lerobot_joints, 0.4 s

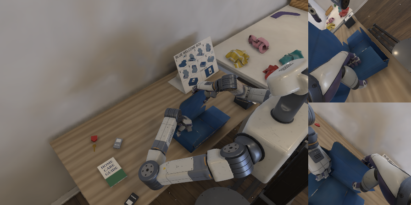R joints 47 22 -45 135 23 -115 53, 459 -72 280, 14 1 -99, 98 12 14, 55, tips 15 12 124, 21 82 125, 4 82 125, -13 82 122, -27 84 109. L joints 51 41 -65 112 77 -69 -29, 428 70 117, 0 9 -100, 1 100 9, 60, tips 15 -10 124, 21 -85 126, 4 -84 125, -13 -84 122, -28 -86 109. Torso joints 730. Base. Camera -38 720 1169, 52 -47 -72, -66 -75 1
{"right_j1.pos": 47.5, "right_j2.pos": 22.2, "right_j3.pos": -45.0, "right_j4.pos": 135.2, "right_j5.pos": 23.2, "right_j6.pos": -115.4, "right_j7.pos": 53.2, "right_grip.pos": 58, "right_thumb_x.pos": 14.9, "right_thumb_y.pos": 11.8, "right_thumb_z.pos": 124.1, "right_index_x.pos": 21.0, "right_index_y.pos": 82.4, "right_index_z.pos": 125.4, "right_middle_x.pos": 4.0, "right_middle_y.pos": 81.8, "right_middle_z.pos": 125.0, "right_ring_x.pos": -12.5, "right_ring_y.pos": 82.1, "right_ring_z.pos": 121.7, "right_little_x.pos": -27.0, "right_little_y.pos": 84.4, "right_little_z.pos": 109.0, "left_j1.pos": 50.6, "left_j2.pos": 40.7, "left_j3.pos": -65.1, "left_j4.pos": 112.2, "left_j5.pos": 77.3, "left_j6.pos": -69.5, "left_j7.pos": -29.2, "left_grip.pos": 62, "left_thumb_x.pos": 14.8, "left_thumb_y.pos": -9.8, "left_thumb_z.pos": 124.3, "left_index_x.pos": 21.3, "left_index_y.pos": -85.0, "left_index_z.pos": 125.8, "left_middle_x.pos": 4.2, "left_middle_y.pos": -84.3, "left_middle_z.pos": 125.4, "left_ring_x.pos": -12.5, "left_ring_y.pos": -84.5, "left_ring_z.pos": 121.8, "left_little_x.pos": -28.0, "left_little_y.pos": -86.5, "left_little_z.pos": 108.8, "t1.pos": 730.5, "forward.pos": 0.0, "left.pos": 0.0, "turn_left.pos": 0.0}

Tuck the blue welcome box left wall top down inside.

{"right_j1.pos": 47.5, "right_j2.pos": 22.1, "right_j3.pos": -45.0, "right_j4.pos": 135.1, "right_j5.pos": 23.3, "right_j6.pos": -115.4, "right_j7.pos": 53.2, "right_grip.pos": 57, "right_thumb_x.pos": 14.9, "right_thumb_y.pos": 11.2, "right_thumb_z.pos": 123.7, "right_index_x.pos": 21.0, "right_index_y.pos": 80.3, "right_index_z.pos": 125.4, "right_middle_x.pos": 4.0, "right_middle_y.pos": 81.3, "right_middle_z.pos": 124.9, "right_ring_x.pos": -12.0, "right_ring_y.pos": 81.9, "right_ring_z.pos": 121.2, "right_little_x.pos": -27.0, "right_little_y.pos": 84.4, "right_little_z.pos": 109.1, "left_j1.pos": 49.2, "left_j2.pos": 42.2, "left_j3.pos": -64.6, "left_j4.pos": 114.8, "left_j5.pos": 74.0, "left_j6.pos": -67.8, "left_j7.pos": -23.5, "left_grip.pos": 100, "left_thumb_x.pos": 14.8, "left_thumb_y.pos": 12.4, "left_thumb_z.pos": 123.4, "left_index_x.pos": 21.1, "left_index_y.pos": -111.2, "left_index_z.pos": 121.9, "left_middle_x.pos": 4.2, "left_middle_y.pos": -105.5, "left_middle_z.pos": 125.4, "left_ring_x.pos": -12.5, "left_ring_y.pos": -106.7, "left_ring_z.pos": 121.9, "left_little_x.pos": -28.1, "left_little_y.pos": -104.0, "left_little_z.pos": 102.6, "t1.pos": 730.4, "forward.pos": 0.0, "left.pos": 0.2, "turn_left.pos": 0.0}
